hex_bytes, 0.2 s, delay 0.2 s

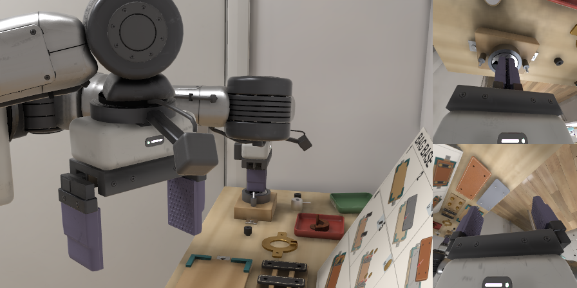R -68 205 481, 0 100 0, -73 0 -68, 94. L 87 412 1226, 0 100 0, -20 0 -98, 4. Base. Camera 473, 0 25 97, 100 0 0

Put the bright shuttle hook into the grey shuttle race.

8008008008008008000008017FD806800800800BA6800800800
